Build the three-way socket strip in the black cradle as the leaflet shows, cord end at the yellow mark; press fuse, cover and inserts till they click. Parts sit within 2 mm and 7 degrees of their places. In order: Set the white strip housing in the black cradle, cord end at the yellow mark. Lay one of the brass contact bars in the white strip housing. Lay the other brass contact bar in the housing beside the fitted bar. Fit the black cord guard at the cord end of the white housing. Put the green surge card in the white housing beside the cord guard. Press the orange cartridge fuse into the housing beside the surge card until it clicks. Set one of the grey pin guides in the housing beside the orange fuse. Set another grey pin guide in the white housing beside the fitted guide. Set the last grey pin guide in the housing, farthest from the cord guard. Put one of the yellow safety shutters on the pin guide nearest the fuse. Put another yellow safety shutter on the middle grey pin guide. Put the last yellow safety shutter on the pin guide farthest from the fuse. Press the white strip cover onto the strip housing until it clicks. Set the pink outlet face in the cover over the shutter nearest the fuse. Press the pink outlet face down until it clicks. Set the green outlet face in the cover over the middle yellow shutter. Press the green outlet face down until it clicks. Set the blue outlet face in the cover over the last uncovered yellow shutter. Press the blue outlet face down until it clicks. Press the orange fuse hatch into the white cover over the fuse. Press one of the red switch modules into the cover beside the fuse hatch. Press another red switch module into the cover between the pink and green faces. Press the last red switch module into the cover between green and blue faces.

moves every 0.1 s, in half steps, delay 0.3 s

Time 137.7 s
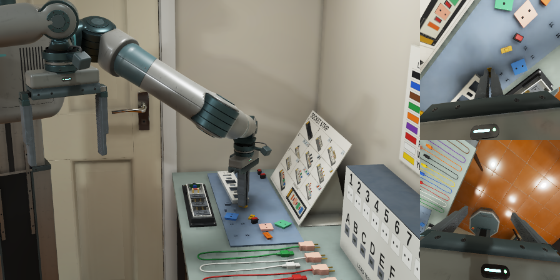C517 R432593524500600500413500450128e348535516 L528694703500600500451500413007e504596628

L383488542500440500500
L384496542500438500500e514506534
L390500540500446502500
L402504536500454502500
L422510529500468502500
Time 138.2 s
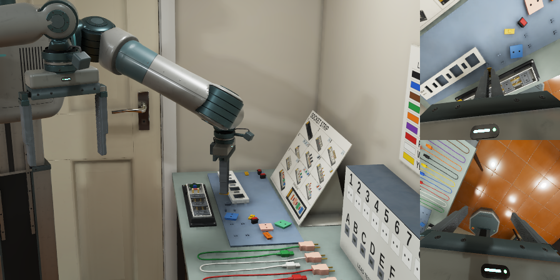C517 R432593524500600500413500450128e348535516 L510685709501600500480500402007e507591629

L443518520500480500500
hold
L483508506
hold
hold
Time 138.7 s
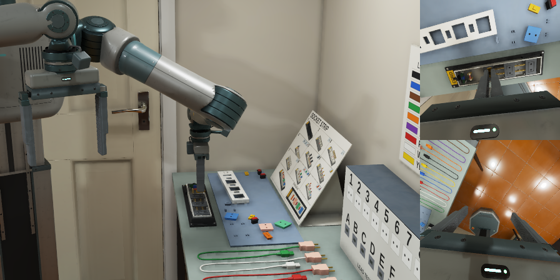C517 R432593524500600500413500450128e348535516 L492687716500600500511500401007e509595637

hold
L498502500
L498504500
L498508500
L498508500
L498508500
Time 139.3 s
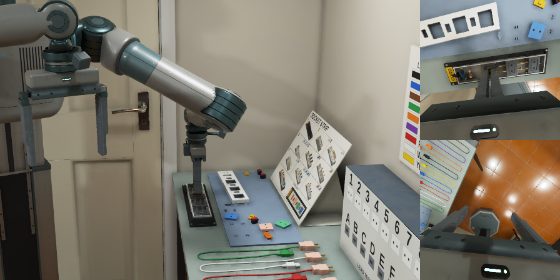C517 R432593524500600500413500450128e348535516 L490688716500600500512500401007e509596638

L498508500
L498506500
hold
hold
L499500502500500500510
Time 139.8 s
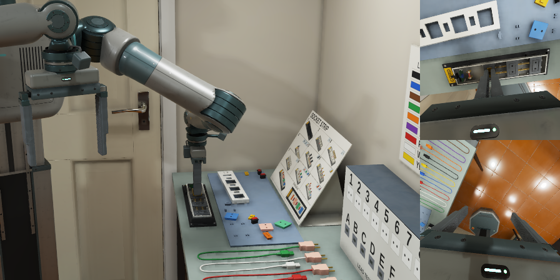C517 R432593524500600500413500450128e348535516 L490690716500600500512500401007e509597639

L499500502500500500508
hold
hold
L496494501
L496482501
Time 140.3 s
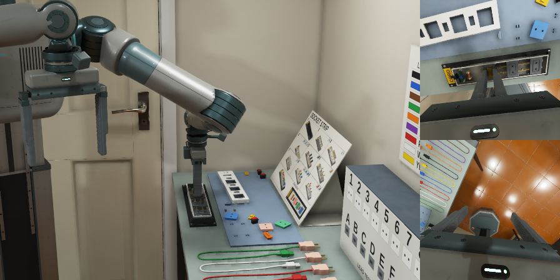C517 R432593524500600500413500450128e348535516 L490691716500600500512500401014e509597639

L501470498500504500500
L524468482500522500500
L551476463500546500500
L572486448500576500500e459506423
L581492442500598500500e446522420
